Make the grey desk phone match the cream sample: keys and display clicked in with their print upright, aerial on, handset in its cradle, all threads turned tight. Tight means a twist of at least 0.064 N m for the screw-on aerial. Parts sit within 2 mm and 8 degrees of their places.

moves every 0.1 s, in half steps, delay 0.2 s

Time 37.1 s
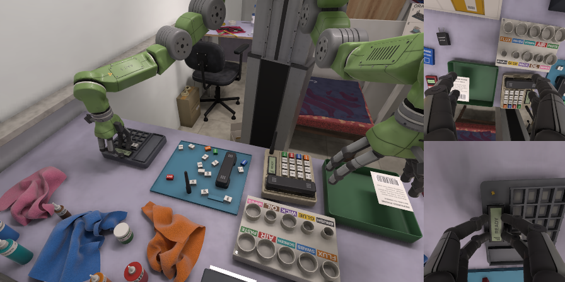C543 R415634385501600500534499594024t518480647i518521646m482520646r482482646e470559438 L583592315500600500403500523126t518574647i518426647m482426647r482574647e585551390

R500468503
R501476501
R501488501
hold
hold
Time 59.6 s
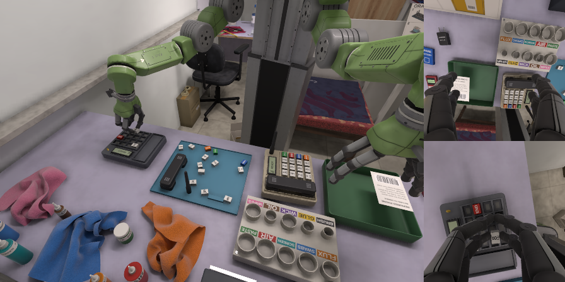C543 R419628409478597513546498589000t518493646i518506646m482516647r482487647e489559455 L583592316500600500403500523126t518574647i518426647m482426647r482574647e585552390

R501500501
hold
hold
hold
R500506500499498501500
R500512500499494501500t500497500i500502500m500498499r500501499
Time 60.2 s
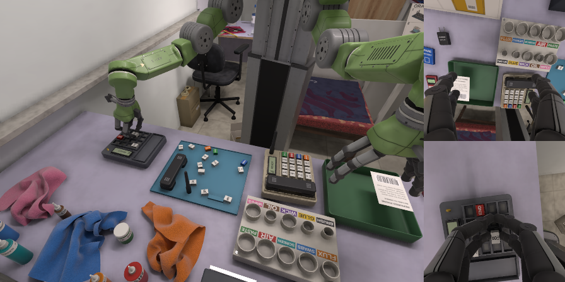C543 R418631408477597512542499591000t518493646i518506646m482516647r482487647e488561454 L583592316500600500403500523126t518574647i518426647m482426647r482574647e585552390

Rt500489501i500511501m500504500r500494500
R500500503t500484500i500516500m500508500r500490500
R500488503t500487500i500515500m500509500r500490500
R500478500i500509500m500508501
R497478486490498505500m500503500r500497500
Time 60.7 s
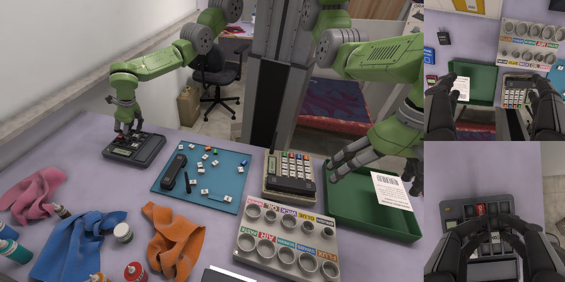C543 R418632408476597511540500592021t518480647i518518646m482520646r482480646e488561454 L583592316500600500403500523126t518574647i518426647m482426647r482574647e585552390

R495488476480494509500
R497498483483496506500
R500506494
R500520500
R501530501
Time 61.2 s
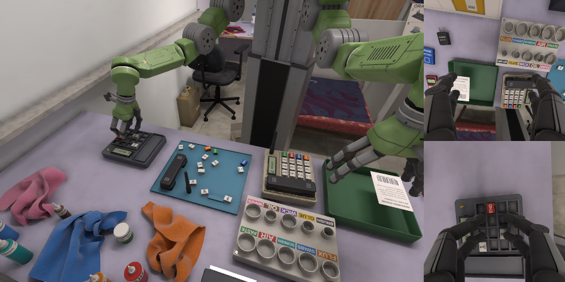C543 R417629404472596501538510592031t518476647i518523646m482524646r482476646e490562457 L583592316500600500403500523126t518574647i518426647m482426647r482574647e585552390

R502528504m500501501
R503524503500500500500m500501503
Rm500503504
R501522501m500504505
R504518501
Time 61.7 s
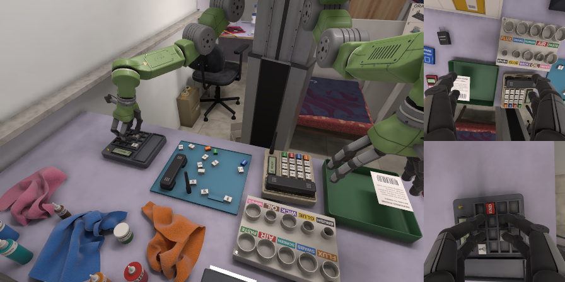C543 R417631404472596501537510592031t518476647i518524646m482522643r482476646e489562456 L584592316500600499403500523126t518574647i518426647m482426647r482574647e585552390

R518490498499500499500m500505506
R541464495498496496500
R575462488497490492500m500506503
R610478483497486483500m500499499
R631496481497482477500m500498498
R632502479497480477500m500497498
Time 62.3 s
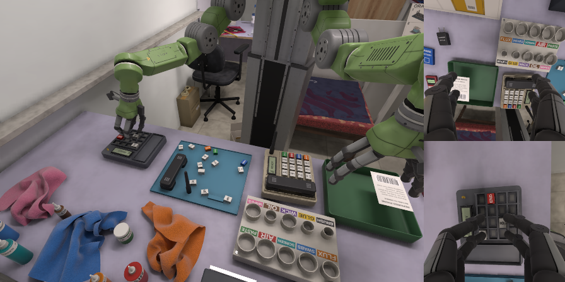C543 R425626402476597499534509594031t518476647i518524646m482527649r482476646e493561459 L583592315500600500403500523126t518574647i518426647m482426647r482574647e585552390

R630508477498480476500
R628510475499480475500
R629510474499480475500
R632510477499480475500
R632510479502480474500
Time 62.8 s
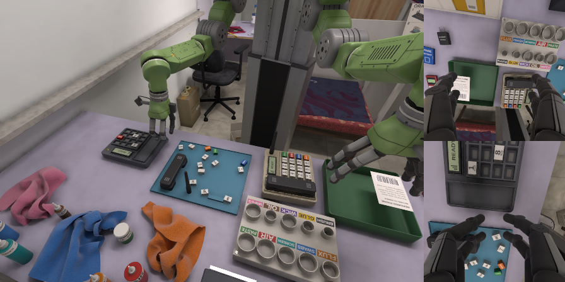C543 R458627396495600495520506598031t518476647i518524646m482524647r482476646e502561464 L583592316500600500403500523126t518574647i518426647m482426647r482574647e585552390

R631510478502480474500
R630514477502478474500
R624520477502480474500
R594528482502484480500
R559530490501490487500
